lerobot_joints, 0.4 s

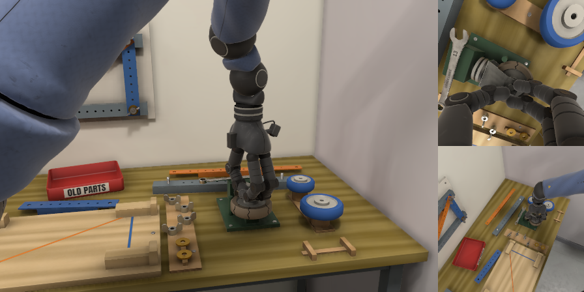R joints 6 139 -36 123 -42 28 -77, 410 -702 69, -1 0 -100, -97 -23 1, 0, tips 0 -13 159, 15 13 161, -15 2 157. Torso joints 466. Base. Camera -316 -415 434, 91 -28 -30, -30 -95 -2
{"j1.pos": 5.6, "j2.pos": 139.3, "j3.pos": -36.2, "j4.pos": 122.6, "j5.pos": -41.8, "j6.pos": 28.2, "j7.pos": -77.4, "grip.pos": 0, "thumb_x.pos": 0.0, "thumb_y.pos": -13.3, "thumb_z.pos": 159.0, "index_x.pos": 15.2, "index_y.pos": 13.4, "index_z.pos": 161.1, "middle_x.pos": -15.2, "middle_y.pos": 2.3, "middle_z.pos": 156.9, "t1.pos": 466.1, "forward.pos": 0.0, "left.pos": 0.0, "turn_left.pos": 0.0}

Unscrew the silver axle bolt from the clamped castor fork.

{"j1.pos": 2.7, "j2.pos": 142.9, "j3.pos": -39.2, "j4.pos": 122.7, "j5.pos": -35.2, "j6.pos": 29.2, "j7.pos": -122.6, "grip.pos": 0, "thumb_x.pos": 0.0, "thumb_y.pos": -5.5, "thumb_z.pos": 154.3, "index_x.pos": 15.2, "index_y.pos": 2.7, "index_z.pos": 155.5, "middle_x.pos": -15.2, "middle_y.pos": 2.8, "middle_z.pos": 156.7, "t1.pos": 466.0, "forward.pos": 0.0, "left.pos": -0.1, "turn_left.pos": 0.0}
